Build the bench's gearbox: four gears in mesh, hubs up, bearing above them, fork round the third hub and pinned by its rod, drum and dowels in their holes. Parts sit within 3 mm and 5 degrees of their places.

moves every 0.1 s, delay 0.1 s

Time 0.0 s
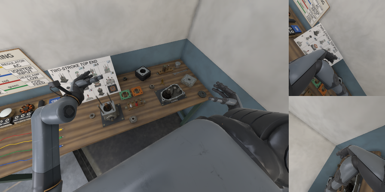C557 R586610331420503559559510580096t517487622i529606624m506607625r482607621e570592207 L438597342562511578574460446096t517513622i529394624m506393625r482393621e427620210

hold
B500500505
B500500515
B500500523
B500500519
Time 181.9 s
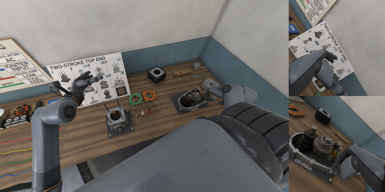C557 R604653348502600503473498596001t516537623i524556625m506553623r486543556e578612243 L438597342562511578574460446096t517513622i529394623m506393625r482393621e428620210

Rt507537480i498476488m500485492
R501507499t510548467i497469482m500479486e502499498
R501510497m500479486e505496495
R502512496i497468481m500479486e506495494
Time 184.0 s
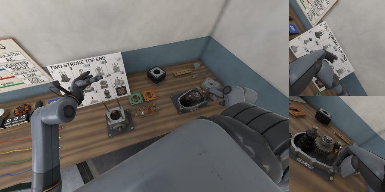C557 R605653347501600502473498596000t518539623i524558625m506549620r487541565e582609241 L438596342562511578574460446096t517513622i529394623m506393625r482393621e427620211

R502494500t500495500i500505500m500506500 L500500500
R501497498i500501500m500494499
R501499498m500492499 L501500500
Rm500495499
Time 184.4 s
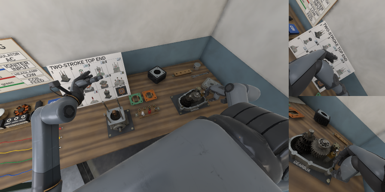C557 R605650348501600503473498596023t517529624i525566625m506571626r487540567e583609242 L438597342562511578574460446096t517513622i529394623m506393625r482393621e427620210

hold
Rm500499499
hold
R499500500 L499500499
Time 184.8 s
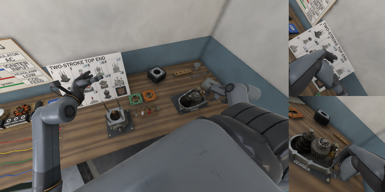C557 R605650347501600502473498596020t517529624i525565625m506566625r487540567e583609241 L438597342562511578574460446096t517513622i529394623m506393625r482393621e427620210

hold
hold
hold
Rt500505500i499494500m500496500
R500500500
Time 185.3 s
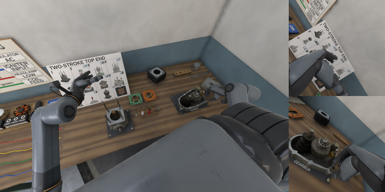C557 R605650347501600502473498596020t517529624i525565625m506565624r487540567e583609241 L438597342562511578574460446096t517513622i529394623m506393625r482393621e427620210

Rt500505500i499494500m500496500
Rt500505500i499494500m500496500
Rt500504500i499494500m500496500
Rt500505500i499493499m500495500
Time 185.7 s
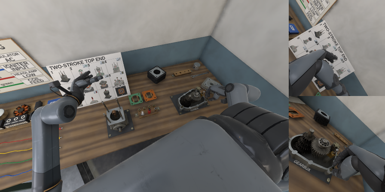C557 R605650348501600502473498596008t517534624i524558625m506560624r487540567e583609241 L438597342562511578574460446096t517513622i529394623m506393625r482393621e427620210

Rt500505500m500495500
Rt500505500m500495500
Ri500499500m500495500
Rt501514495i499493497m500494497r500500499
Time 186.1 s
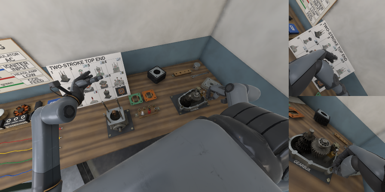C557 R605650348501600503473498596000t517539624i524552625m506554624r487540567e583609241 L438597342562511578574460446096t517513622i529394623m506393625r482393621e427620210

R499501500t504532484i499483493m500486492r500500497
R497503501t506538477i498479489m500484489
R497504501t505530484i499483492m500488493r500500497
R499505500t504520490i499487494m500493496r500500497
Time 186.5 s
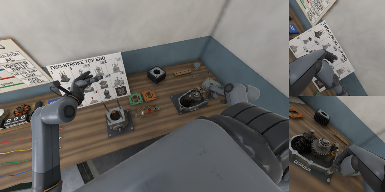C557 R604650348501600503473498596000t516545622i524552625m506549623r487540564e583609241 L438597342562511578574460446096t517513622i529394623m506393625r482393621e427620210

R500506498t502512494i499492496m500497498r500500497
R500510497t501504497i500496498m500501500r500500497
R500512498t500498500i500499500m500503502r500500497
R500515497t501503499i500496499m500501501
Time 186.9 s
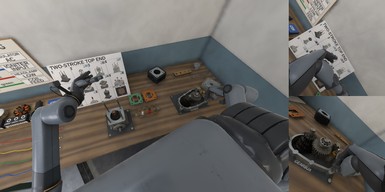C557 R604652348502600503473497596000t516544622i524553624m506550622r487540561e582609241 L438597342562511578574460446096t517513622i529394623m506393625r482393621e428620211

R500517496t501506498m500500501r500501500
R500520495t501507498i499494498r500501502
R499521496t501507498i499493498m500497499
R498521499t501508498i499492497r500500502
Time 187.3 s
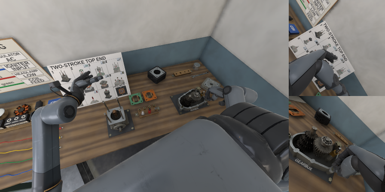C557 R605653348502600505473496596000t516545621i524554625m506552623r487541560e582609241 L438597342562510578574460446096t517513622i529394623m506393625r482393621e428620211

Rt502509497i499490496m500496498
R502520496t502510497i499489496m500495498
R502520495t502511496i499488496
R499520496t502512496m500494497
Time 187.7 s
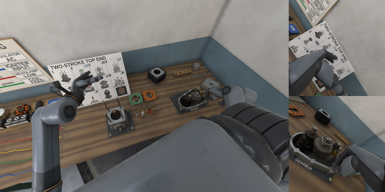C557 R605653348502600505473496596000t517546621i524554625m506552624r487541562e582609242 L438597342562510578574460446096t517513622i529394623m506393625r482393621e428620211

R497520498t502512496i499487496m500493497
R498520498t502514495i499486495
R499520499
Rt503515493i499485494m500492495
